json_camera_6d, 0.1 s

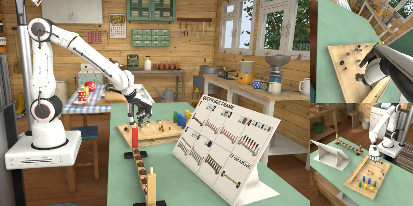R -96 116 1363, -1 97 22, 55 -18 82, 15, tips 21 41 177, 22 93 178, 9 62 105, -14 57 94, -31 55 85. Base. Camera 486, 1 -97 -23
{"arm": {"position": [-0.096, 0.116, 1.363], "rotation": [-0.837, -0.129, 0.532, 0.547, -0.184, 0.816], "gripper": 0.015, "thumb": [0.021, 0.041, 0.177], "index": [0.022, 0.093, 0.178], "middle": [0.009, 0.062, 0.105], "ring": [-0.014, 0.057, 0.094], "little": [-0.031, 0.055, 0.085]}, "base": [0.000, 0.000, 0.000]}

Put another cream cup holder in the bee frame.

{"arm": {"position": [-0.090, 0.108, 1.376], "rotation": [-0.837, -0.128, 0.532, 0.547, -0.184, 0.817], "gripper": 0.015, "thumb": [0.022, 0.040, 0.177], "index": [0.022, 0.092, 0.178], "middle": [0.008, 0.061, 0.105], "ring": [-0.014, 0.057, 0.094], "little": [-0.030, 0.055, 0.085]}, "base": [0.000, 0.000, 0.000]}
